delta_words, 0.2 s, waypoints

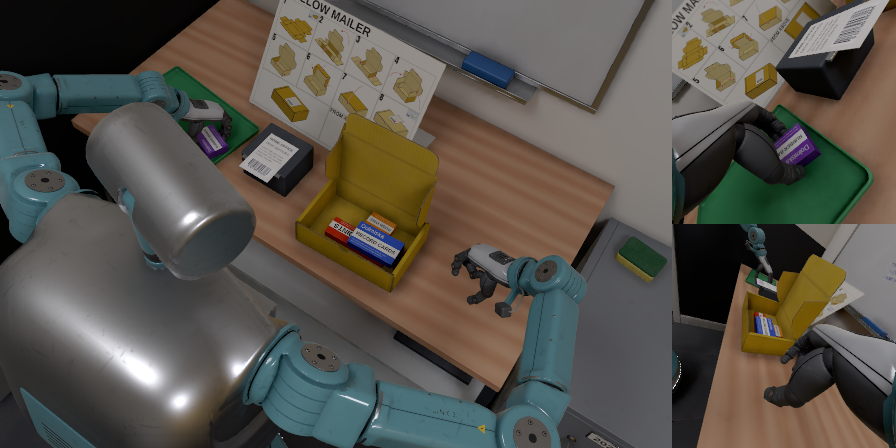R 290 1111 610, -26 97 0, -41 -11 91, 28, tips 15 17 124, 15 77 125, 7 43 74. L -234 1208 1028, 0 100 0, -83 0 -56, 47, tips 15 -14 124, 22 -76 126, 4 -77 126. Base. Camera 1991, 4 83 55, 100 -4 0

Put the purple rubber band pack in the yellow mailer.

R close 1t500500500i500499500m500500500 L right 0 close 15t500490499i499508499m500505499 B500500500
